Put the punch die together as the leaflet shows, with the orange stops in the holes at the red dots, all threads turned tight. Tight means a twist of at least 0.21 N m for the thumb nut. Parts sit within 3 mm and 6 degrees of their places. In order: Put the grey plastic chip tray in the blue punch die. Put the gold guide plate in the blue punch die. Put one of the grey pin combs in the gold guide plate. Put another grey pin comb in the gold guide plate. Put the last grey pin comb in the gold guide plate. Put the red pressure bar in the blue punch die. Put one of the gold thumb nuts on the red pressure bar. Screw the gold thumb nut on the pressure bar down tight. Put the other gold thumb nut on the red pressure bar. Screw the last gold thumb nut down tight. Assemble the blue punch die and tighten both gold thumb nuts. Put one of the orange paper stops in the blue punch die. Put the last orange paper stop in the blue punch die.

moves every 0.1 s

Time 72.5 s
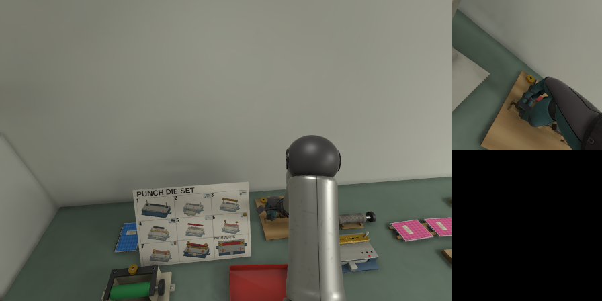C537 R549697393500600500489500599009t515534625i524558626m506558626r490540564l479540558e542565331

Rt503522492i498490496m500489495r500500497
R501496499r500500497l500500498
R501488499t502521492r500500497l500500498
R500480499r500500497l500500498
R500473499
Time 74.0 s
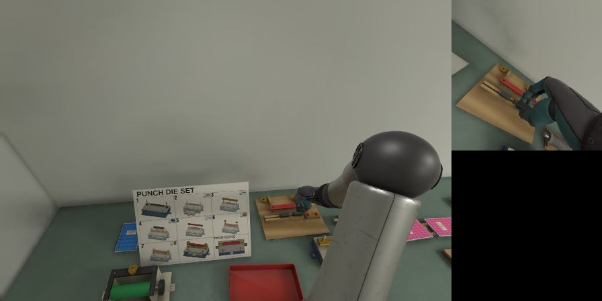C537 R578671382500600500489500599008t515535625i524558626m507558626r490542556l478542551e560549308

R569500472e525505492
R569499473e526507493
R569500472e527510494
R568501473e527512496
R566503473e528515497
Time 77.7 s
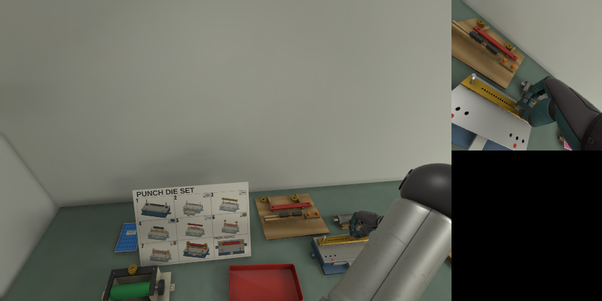C537 R624684364500600500491500600008t516535625i524558626m506558626r490543556l478542551e585563307

R499504498t502521493i498489496
R499504499
R499504499
R499505499
R499505499
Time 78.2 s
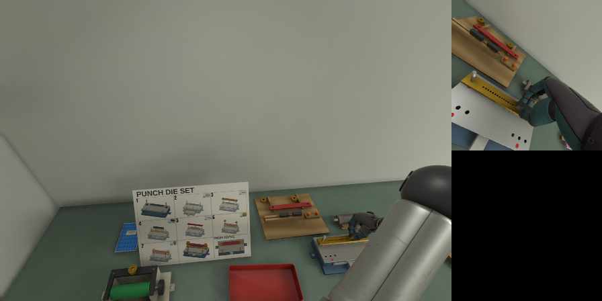C537 R624687364500600500492500600008t515534625i524558626m506558626r490543556l478542551e586564307

R499505499
R499504499
R499503499
R499502499
R499502499
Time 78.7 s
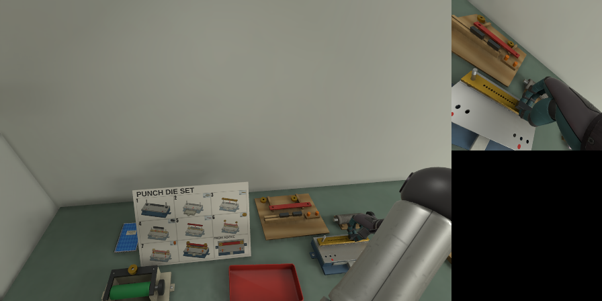C537 R624689364500600500491500600008t515534625i524558626m506558626r490543556l478542551e587566308

hold
hold
Rt501519493i498490496m500491496
R500499499t500509497i499496498m500496498
Rt500499500i500501500m500501500
Rt500498500i500503500m500503500
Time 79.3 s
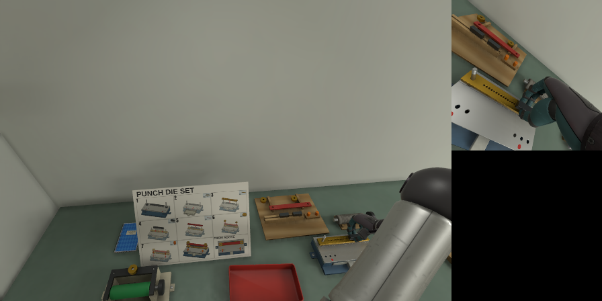C537 R624689364500600500491500600011t515533625i524559625m506559626r490543556l478542551e587566308

R499498499t500496500i500505500m500504500
R499497499t500492500i500509500m500509500r500499502l500499501
R499491499t500493499i500507500m500507500r500498506l500500503
R499484499t500496500r500499505l500499503
R499475499r500499503l501498506
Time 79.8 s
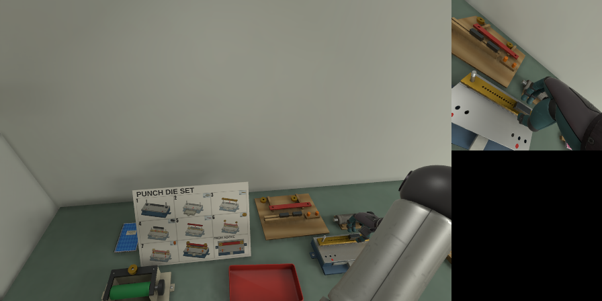C537 R624686364500600500492500600027t515525625i524567625m506567626r490541561l478541554e586565308

R497468500t500501500r500500502e485481493
R486464505r500500502l500500503e479477493
R472465512r500500502l500500502
R455473521r500500502
R444483527500499500500r500500502
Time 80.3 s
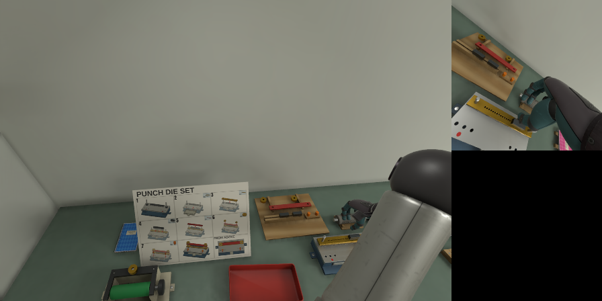C537 R613672370500600500492500600026t515526624i524568625m506568626r490541564l478539559e576555306

R437492530r500500502l501500501
R436497531e474491507
R436499531500499500500r500499501e476494508
R436499531e477496509
R436501531
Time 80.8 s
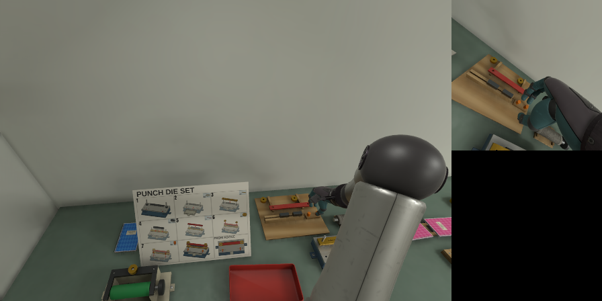C537 R585671384500600500490500600026t515526624i524568625m506568626r490540566l479539560e564551309

R436505530500499500500
R442515527
R452526522
R470534514
R486536506
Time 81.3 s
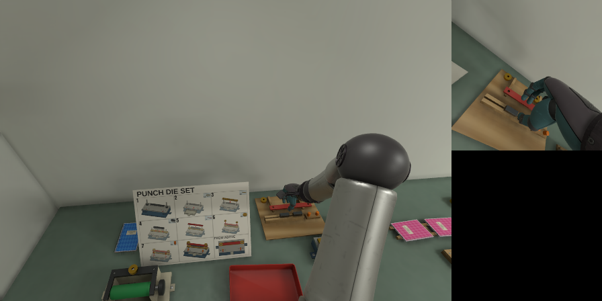C537 R564681394500600499489501599026t515526624i524568625m506568626r490540566l479539560e560555317

R497529500
R501520499
R501510500
R500504500
hold
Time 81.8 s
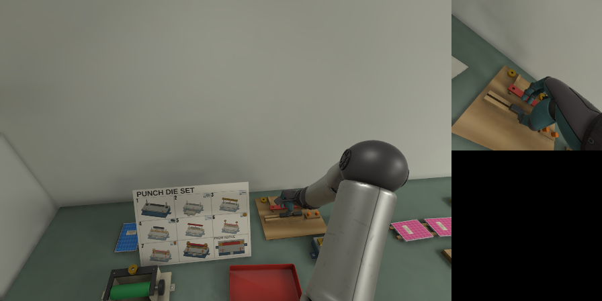C537 R564688395500600499489501599026t515526624i524568625m506568626r490540566l479539560e565561321

hold
hold
R499505499
R499511499
R499517499
R500518499t500505500i499495500m500494500
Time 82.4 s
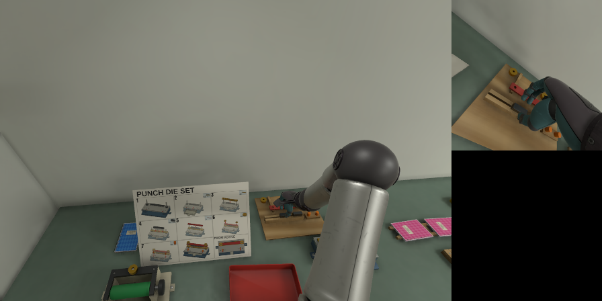C537 R564690395500600499489501599026t515526624i524568625m506568626r490540566l479539560e563563324

R500517499
R500512500t500505500i500495500m500494500
R500507499t500505500i500495500m500494500
Rt500504500i500495500m500494500
R500500499t500505500i500495500m500494500
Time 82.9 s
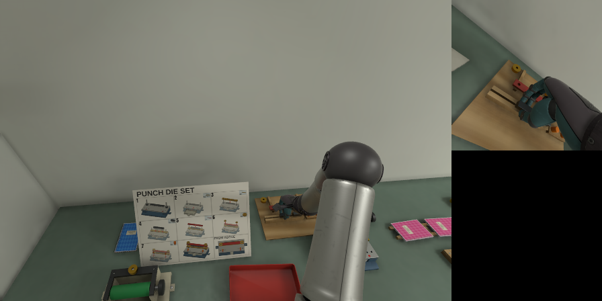C537 R564696395500600500489500599012t515533625i524560626m506559626r490540566l479539560e560567328

Rt500500499i500494500m500500499
Rt500506498i500498499m500497498
Rt501514496i499495498m500493497r500500498l500500498
Rt502521493i498493497m500490496r500500497
R500498499t502522492i498491496m499490495l501500497
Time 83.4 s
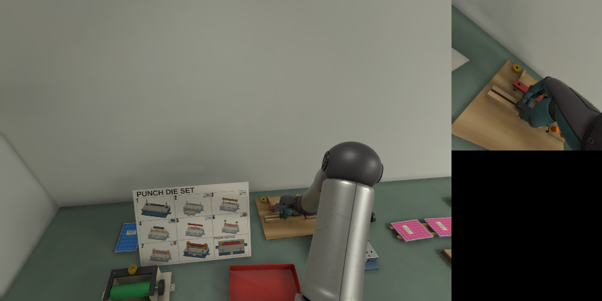C537 R564697395500600499489501599009t515534624i524558626m506558626r490540564l479539558e560567328

R500492499i498490496m499489495r500500497
R500484499t502520493r500500497l501501498
R500475499l500500498
R500468499r500500497l500500498e515482477
R502460498e504476475
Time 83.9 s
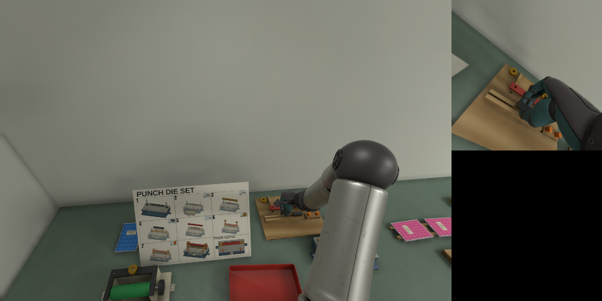C537 R564689394500600500489501599009t515534624i524558625m506558626r490540560l479540555e563562322

R505454496r500501497l500501498e486471477
R519456486e481471477
R536463474
R553476464r500501498l500501498
R561486459
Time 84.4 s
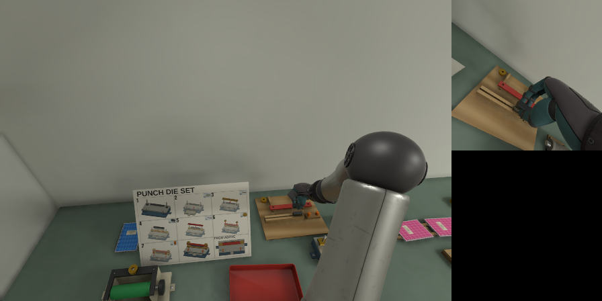C537 R575672388500600500489500599009t515534624i524558625m506558626r490541557l478541553e560551311

R564495458500501501500
R564499458r499502499
R563502459e528504486
R560505460e529507487
R549512466
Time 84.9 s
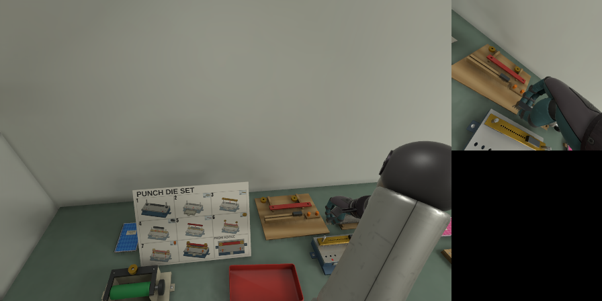C537 R603672370499600500490500600009t515534624i524558625m506558626r490543556l478542551e571551304

R536519475
R520522486
R509519493500501499500
R501512498
hold
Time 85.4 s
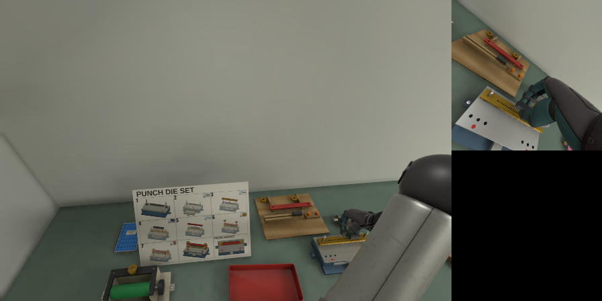C537 R612680363500600500491500600009t515534624i524558625m506558626r490543556l478542551e579556304

hold
hold
hold
R501500499500499500500
R503502498500498500500
R503503498500498500500
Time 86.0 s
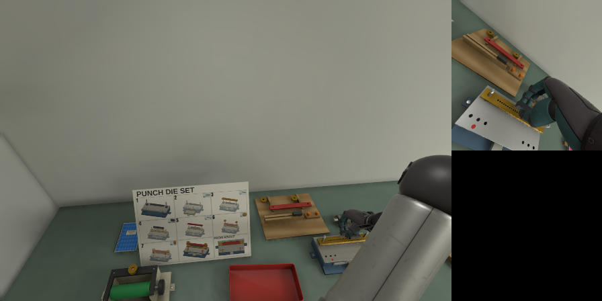C537 R613681363500600500490500600009t515534624i524558625m506558626r490543556l478542551e580557305

R502504498
R500503499
R499503499
R499503500
hold
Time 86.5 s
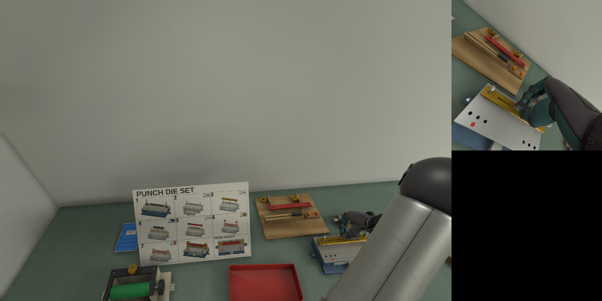C537 R613683363500600500489500599009t515534624i524558625m506558626r490543556l478542551e581558305

hold
R499500499
hold
R499500497
hold
R500499497
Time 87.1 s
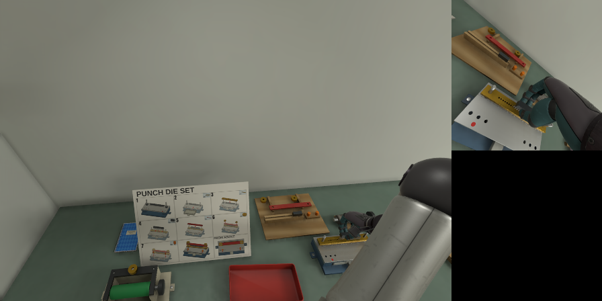C537 R613683363500600500489500599009t515534624i524558625m506558626r490543556l478542551e581559305

R501499498
R501500499
R501500500
R499500501
hold
